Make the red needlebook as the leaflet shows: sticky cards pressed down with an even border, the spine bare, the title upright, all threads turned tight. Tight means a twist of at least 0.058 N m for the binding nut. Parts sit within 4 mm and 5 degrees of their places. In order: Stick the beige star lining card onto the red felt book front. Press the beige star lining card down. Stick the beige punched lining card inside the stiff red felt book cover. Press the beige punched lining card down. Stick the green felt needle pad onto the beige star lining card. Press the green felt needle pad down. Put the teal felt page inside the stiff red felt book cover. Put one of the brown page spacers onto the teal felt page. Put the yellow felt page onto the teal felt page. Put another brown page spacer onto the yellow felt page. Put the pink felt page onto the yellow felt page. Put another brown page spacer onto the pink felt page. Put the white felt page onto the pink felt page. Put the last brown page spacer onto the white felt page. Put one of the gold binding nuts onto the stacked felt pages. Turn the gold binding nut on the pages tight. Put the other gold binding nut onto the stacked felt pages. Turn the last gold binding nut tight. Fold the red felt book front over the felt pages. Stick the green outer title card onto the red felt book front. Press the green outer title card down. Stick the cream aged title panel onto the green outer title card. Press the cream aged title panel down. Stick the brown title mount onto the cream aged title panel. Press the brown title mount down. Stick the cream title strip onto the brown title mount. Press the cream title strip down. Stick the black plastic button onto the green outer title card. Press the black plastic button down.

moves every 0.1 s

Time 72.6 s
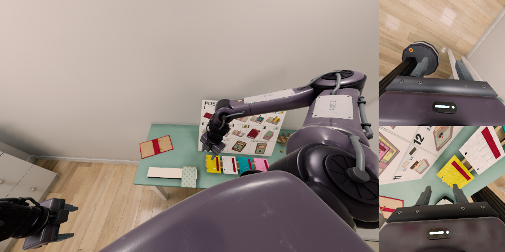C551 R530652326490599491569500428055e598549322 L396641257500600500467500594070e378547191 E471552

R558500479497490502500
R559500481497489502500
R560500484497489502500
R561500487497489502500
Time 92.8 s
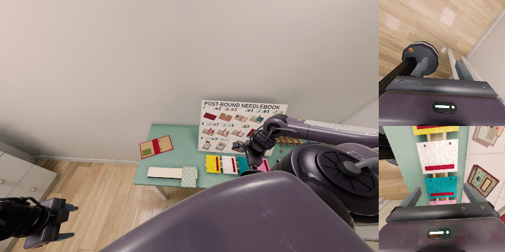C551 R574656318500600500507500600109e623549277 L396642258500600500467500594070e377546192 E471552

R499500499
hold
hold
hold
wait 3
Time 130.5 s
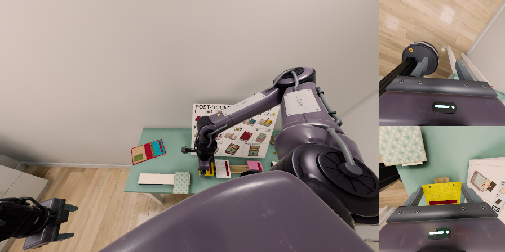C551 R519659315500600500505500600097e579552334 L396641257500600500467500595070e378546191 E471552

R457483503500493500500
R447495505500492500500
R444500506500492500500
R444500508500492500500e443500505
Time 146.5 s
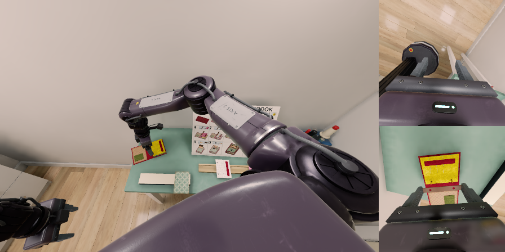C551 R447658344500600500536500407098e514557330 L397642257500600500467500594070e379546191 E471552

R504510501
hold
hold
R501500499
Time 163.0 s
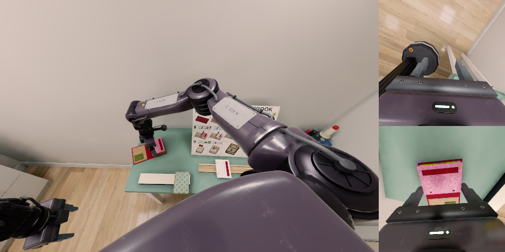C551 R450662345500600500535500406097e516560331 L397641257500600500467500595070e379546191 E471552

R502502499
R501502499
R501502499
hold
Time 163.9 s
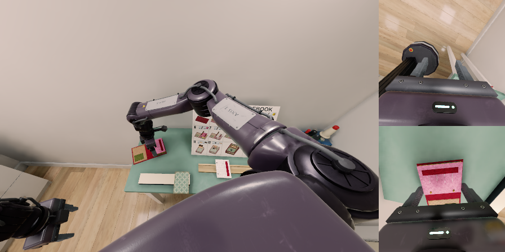C551 R450664345500600500535500406097e516561331 L397641257500600500467500595070e378546191 E471552

R501504499500500500507
hold
hold
hold
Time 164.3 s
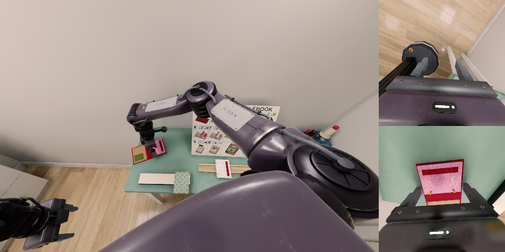C551 R450665345500600500535500406107e515562330 L397641257500600500467500595070e379546191 E471552

hold
hold
R502499500
hold
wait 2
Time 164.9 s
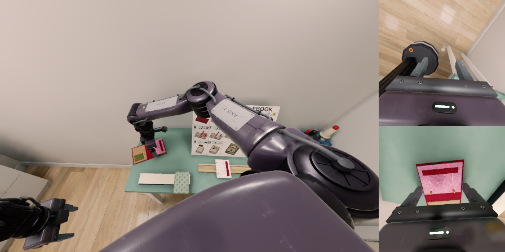C551 R451665345500600500535500406104e515562330 L397641257500600500467500595070e378546191 E471552

R501486499
R504473497
R516471489500501500500
R531475479500502500504
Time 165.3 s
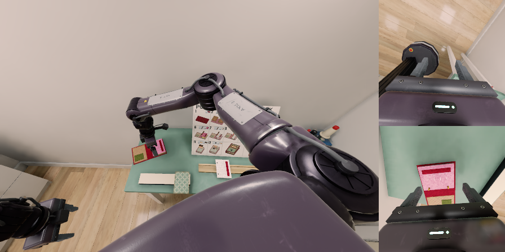C551 R455655342500600500534500406104e521557334 L397641257500600500467500595070e379546191 E471552

R542485471500502500500e539490515
R549495466500503500500e541495512
R552500466500503500500
R553500468500503499500
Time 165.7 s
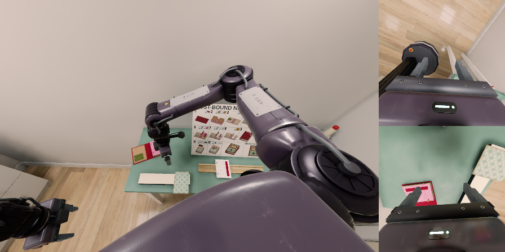C551 R473652329499600501531501405108e540554339 L397641257500600500467500595070e378546191 E471552

R556500472499503499500
R558500477499502500500
R560500484500502500500e553496496
R561500489500503500500e556493491
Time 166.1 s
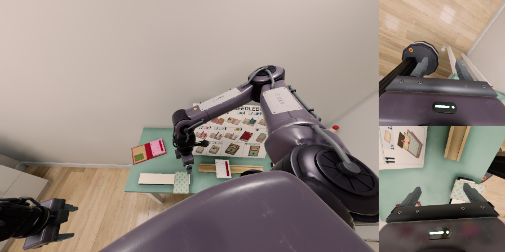C551 R501653318499600501526501404108e563554339 L397641257500600500467500594070e378546191 E471552

R561500493499503500500
R562500496499503499500
R562500498500503499500
R562500498500503500500
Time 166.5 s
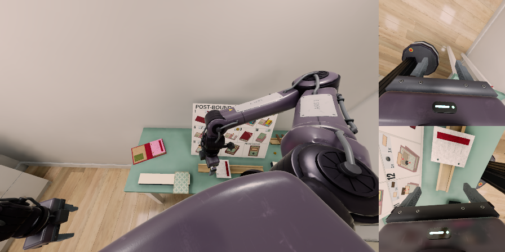C551 R528653316500600500522500402108e591552327 L396641257500600500467500594070e378546191 E471552

R562500497500503500500
R562500497500503499500
R562500497500503499500
R561500498500503500500e538498423
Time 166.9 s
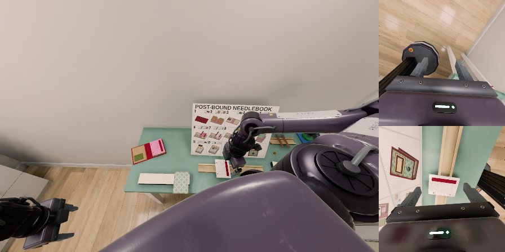C551 R555653315500600500517500402108e616550298 L396641257500600500467500594070e377546191 E471552

R562499498500503500500
R562499497500503499500
R562500497500502499500
R561500497500502500500e502493449
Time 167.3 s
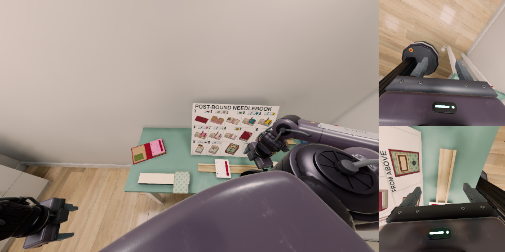C551 R583653314500600500513500401108e624547268 L396641258500600500467500594070e377546192 E471552

R561500498501503500500
R561500498501503499500
R561499499500503499500e497494480
R560499503500503500500e498496490
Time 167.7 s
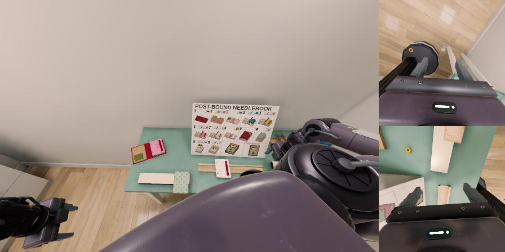C551 R610652314500600500509500400108e623543253 L396641258500600500467500595070e377546192 E471552

R558499513500503500500e501499505
R554499524500503499500e503504521
R544501537500503499500
R535500548500503500500
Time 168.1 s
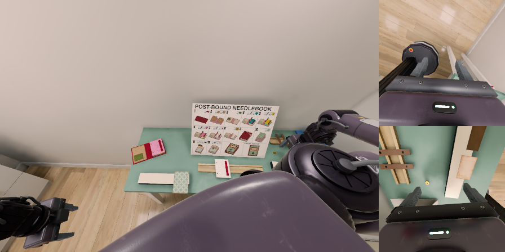C551 R630653324500600500505500400108e624545261 L396641258500600500467500595070e377546192 E471552

R526499554500503500500
R520499555501504499500
R517499551501503499500
R514501543500502499500
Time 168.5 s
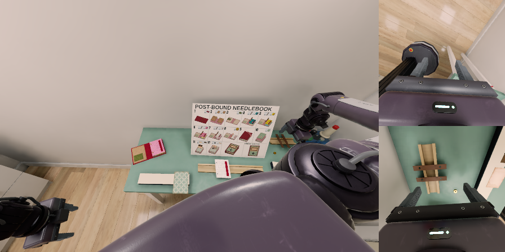C551 R641653350499600500500500400108e621548285 L396641258500600500467500595070e377546191 E471552

R510504529500502499500
R505506515
R503504504
hold
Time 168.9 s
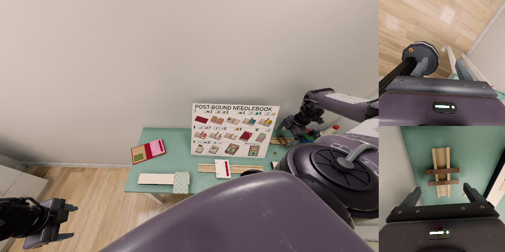C551 R643655357500600500498500400108e617549296 L396641257500600500467500595070e377546191 E471552

hold
hold
hold
hold
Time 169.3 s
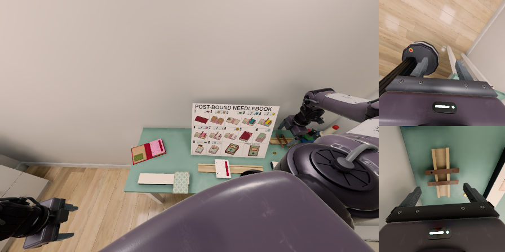C551 R643655357500600500498500400108e617549296 L396641258500600500467500594070e377546191 E471552

R498499499
R497499498
hold
hold
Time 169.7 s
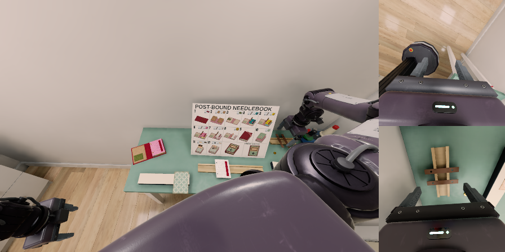C551 R643655356500600500498500400108e617549296 L396641257500600500467500594070e377546191 E471552

hold
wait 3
R499508498
R499517497500501500500
R500518498
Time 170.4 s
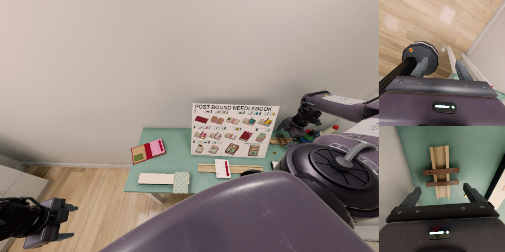C551 R643659356500600500498500400108e616550298 L396641258500600500467500595070e377546191 E471552

R500514499
R500510499
R500508498
R500504498
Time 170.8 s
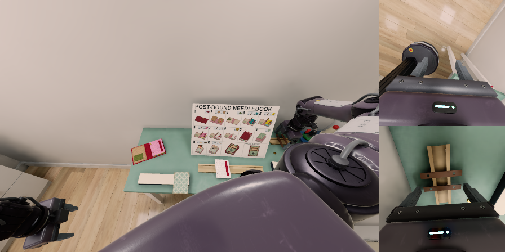C551 R643665356500600500497500400108e615551301 L396641257500600500467500594070e377546191 E471552

hold
hold
R499499499501500500484
hold
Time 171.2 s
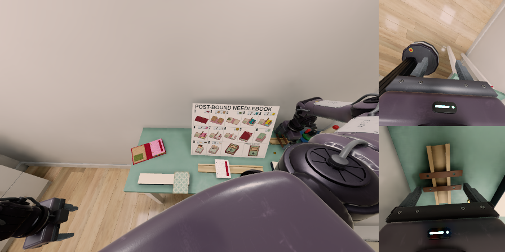C551 R643665356500600500497500400108e615551301 L396641257500600500467500594070e377546191 E471552

hold
hold
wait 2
R500498499500500500493
hold
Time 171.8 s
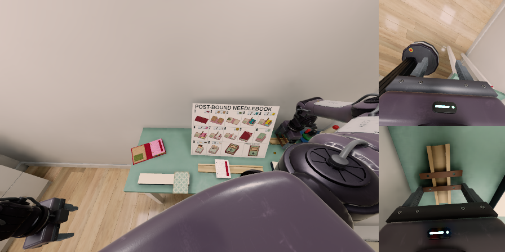C551 R643665356500600500497500400098e615551300 L396641257500600500467500595070e377546191 E471552

hold
hold
R500486499
R499473496
R494470480
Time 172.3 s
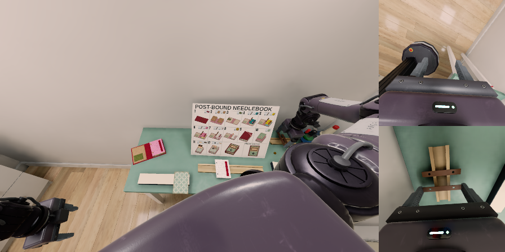C552 R643660355500600501497500400098e617549296 L396641257500600500467500595070e377546191 E471552

R488474463500499500500e519492451
R484484450500497500500e515493444
R481494443500497500500e510495443
R477499442500497500500
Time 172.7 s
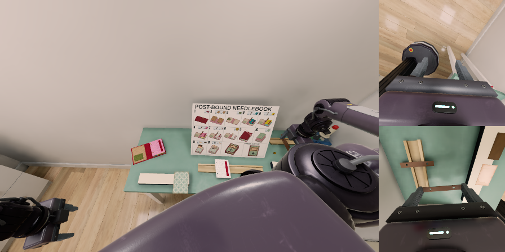C551 R636653336501600501500501400098e623546272 L396641258500600500467500594070e377546192 E471552

R470500445499497501500
R461500454499496501500
R451500464500496501500e496495469
R444500477500497500500e498501483 Le500501500
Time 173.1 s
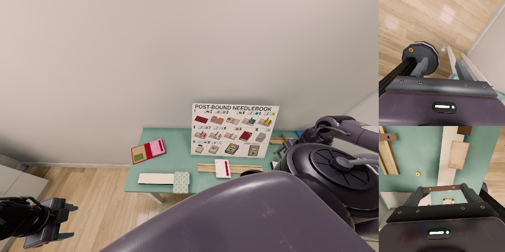C551 R622653317500600500505500400098e623542254 L396641258500600500467500594070e377547192 E471552

R440499488500497500500e500505501
R438500497500496501500e503506517
R438501500499496501500e503508526
R438500502500497500500e503509538
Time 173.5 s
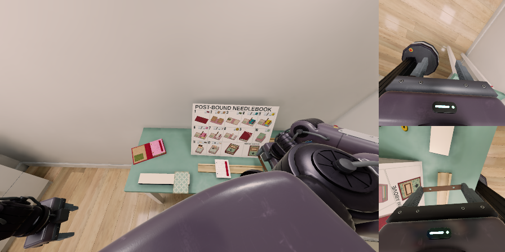C551 R595653314500600501511501401098e624545259 L396642258500600500467500595070e377547192 E471552

R438500501500497500500e500510547
R439499501500497501500e496509555
R439500501500497501500e489509565
R438499502500497501500e478507574
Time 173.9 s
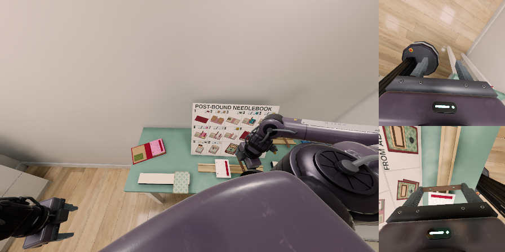C551 R564652315500600501516501401098e622549283 L396641258500600500467500595070e377546192 E471552

R438499501499497500500
R438500501500498500500
R437500501500498501500
R437499501500497501500e436501563
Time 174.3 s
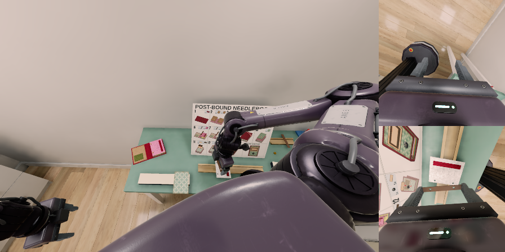C551 R536653316500600500520500402098e603552317 L396641257500600500467500595070e378546191 E471552

R438499501500497500500e429501553
R438499501500497500500e430504540
R438499500500497501500e432505528
R439499504500497501500e436504519
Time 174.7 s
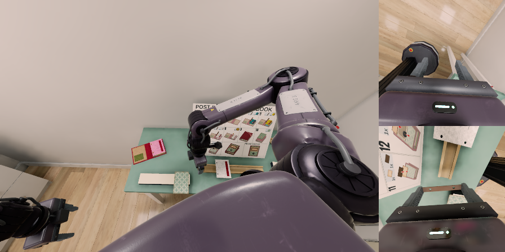C551 R509653317501600500524500403098e573553336 L396642257500600500467500594070e378546191 E471552

R439500507500497501500e438504512
R440500512500496500500
R442499518500496500500
R444498524500497501500
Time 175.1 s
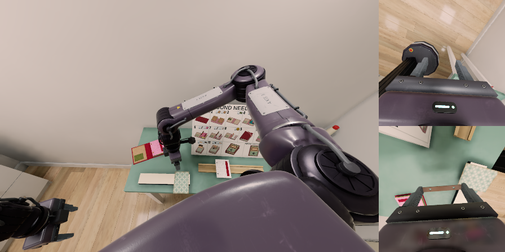C551 R482653323501600500529500404098e547554340 L397641257500600500467500595070e378547191 E471552

R447499528500497501500
R449499532501497501500e451499490
R451500533501497501500e452499487
R456506531501497501500e454503483
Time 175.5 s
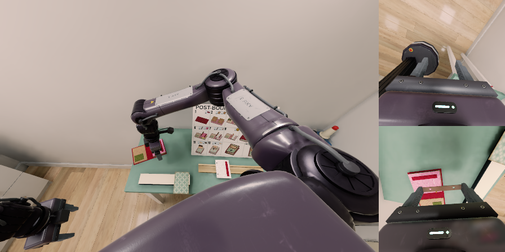C551 R458653337501600500534499406098e525554336 L397642257500600500467500595070e378547191 E471552

R464511526
R480514515501499501500
R497517505
R503511501
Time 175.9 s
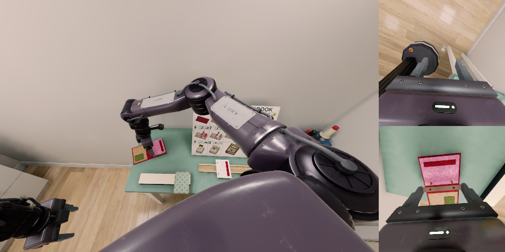C551 R448659344500600500536500407098e514559330 L397642257500600500467500594070e379546191 E471552

hold
hold
R502499500
hold
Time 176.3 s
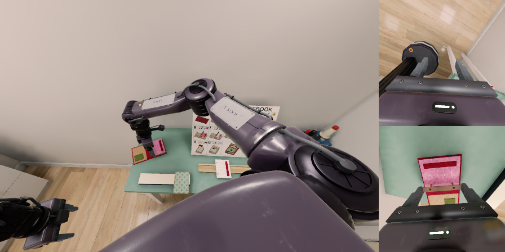C551 R448660344500600500536500407098e514559330 L397642257500600500467500595070e378547191 E471552

hold
R503499500
R504499500
hold
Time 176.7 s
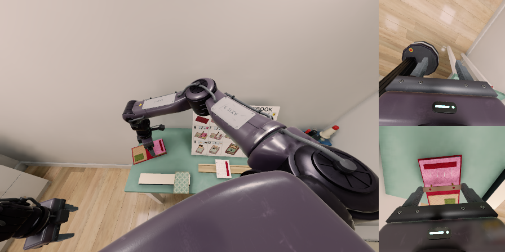C551 R448660344500600500536500407098e515559330 L397642257500600500467500594070e379547191 E471552

hold
hold
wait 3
R502501500
R501503499
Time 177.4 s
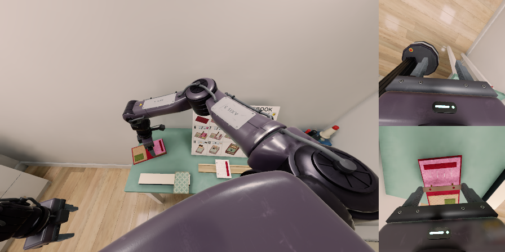C551 R449660344500600500536500407098e515559330 L397642257500600500467500594070e378547191 E471552

R501504499
R501503499
R501502500500500500500
R501502500
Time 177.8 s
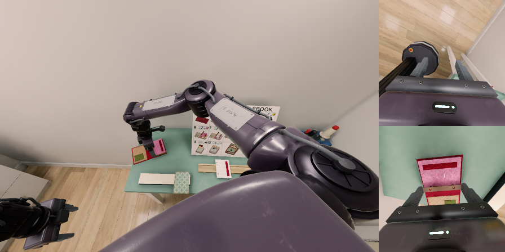C551 R448662344500600500536500407098e514560330 L397642257500600500467500595070e379547191 E471552

R502502499
R502503499
hold
R501501499
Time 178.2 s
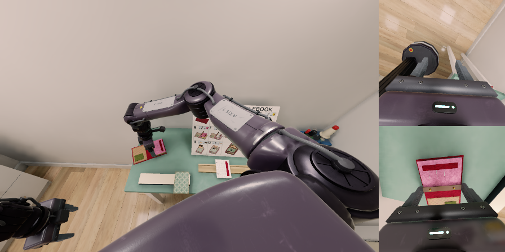C551 R448664344500600500536500407098e514561329 L397642257500600500467500594070e378546191 E471552

hold
hold
hold
R502501499
R502502499500500500510
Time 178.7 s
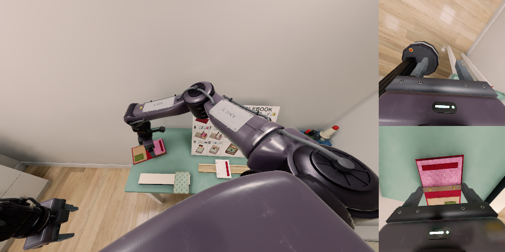C551 R448664344500600500536500407098e513561329 L397642257500600500467500595070e379547191 E471552

R502501500500500500507
R501500500
hold
hold
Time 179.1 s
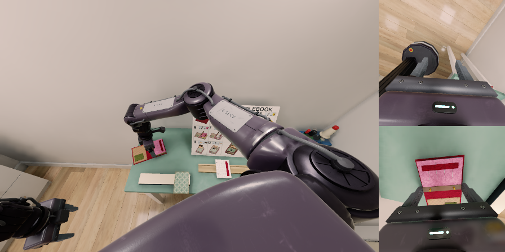C551 R448665344500600500536500407105e513562329 L397642257500600500467500595070e379547191 E471552

hold
hold
hold
R502486499
R504474498
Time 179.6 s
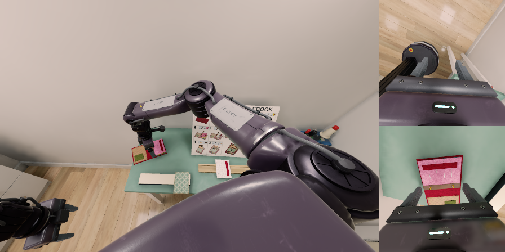C551 R448663344500600500536500407105e514561329 L397642257500600500467500595070e379547191 E471552

R516472491500502500500
R531476481500504500504
R543485474500505500500e540491517
R549495470500506500500e544495514
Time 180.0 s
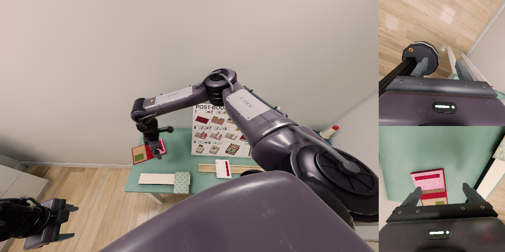C551 R463653335500600501530501405105e528555336 L397642257500600500467500595070e378546191 E471552

R551500469499507500500
R552500470499507500500
R554500472500507500500
R556500475500507499500
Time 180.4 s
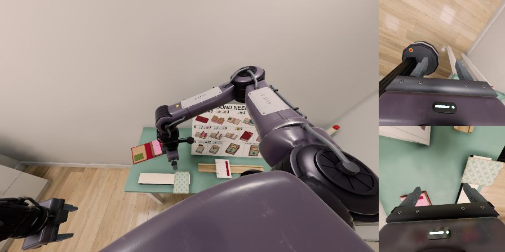C551 R486652322500600501519501402109e549555340 L397641257500600500467500594070e378546191 E471552

R557500479499507499500e545498497
R558500484499507500500
R558500489500506500500
R560500492500506500500
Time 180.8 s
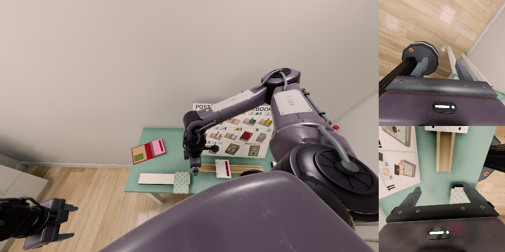C551 R511652316500600501509501400109e573555336 L396641257500600500467500595070e378547191 E471552

R560500494499507500500
R559500496500507499500
R554500496500506499500
R546502497500505500500
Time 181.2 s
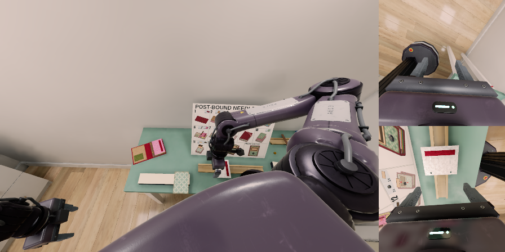C551 R533652314500600500500500400109e600553320 L396641257500600500467500594070e378547191 E471552

R531505498500504500500
R516507499
R506506500
hold
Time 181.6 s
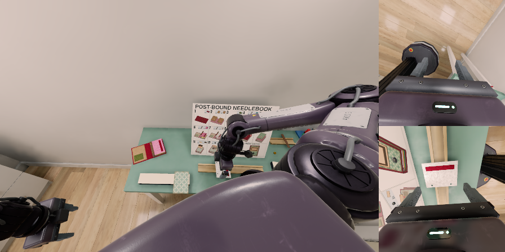C551 R542655314500600500496500400109e608552312 L396641258500600500467500594070e378546191 E471552

hold
R501499499
R501501499
R501509500
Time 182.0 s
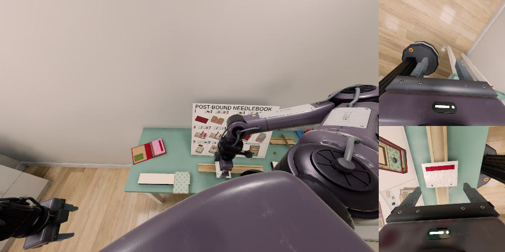C551 R542656314500600500496500400109e608552312 L396641258500600500467500595070e378546191 E471552

R501516501500501500500
R501517501
R501515501
R501512500
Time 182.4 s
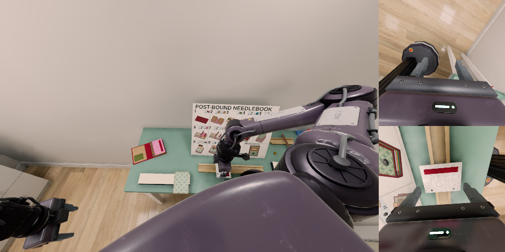C551 R542663314500600500495500400109e606554314 L396641257500600500467500595070e378546191 E471552

R501509499e494500506
hold
R500500500
hold
R500500499500500500484
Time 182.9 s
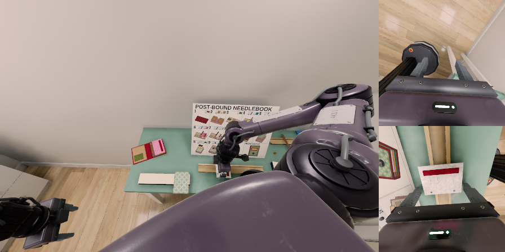C551 R542665314500600500495500400109e605554315 L396641257500600500467500594070e378546191 E471552

hold
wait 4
R501499499500500500493
hold
R500499500500500500504
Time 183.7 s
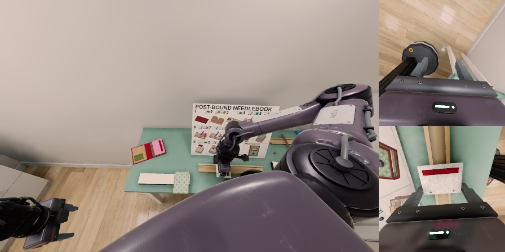C551 R542665314500600500495500400097e605554316 L396641257500600500467500595070e378546191 E471552

hold
R501500499
R501500499
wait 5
R499500499
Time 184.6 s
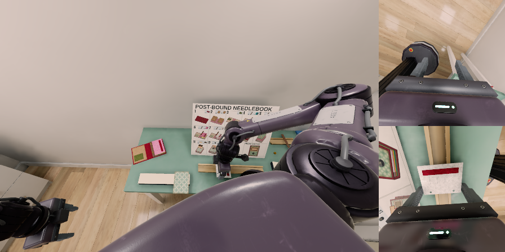C551 R542665314500600500495500400097e604554316 L396641257500600500467500594070e378546191 E471552

hold
R500500499
hold
hold
R500487499
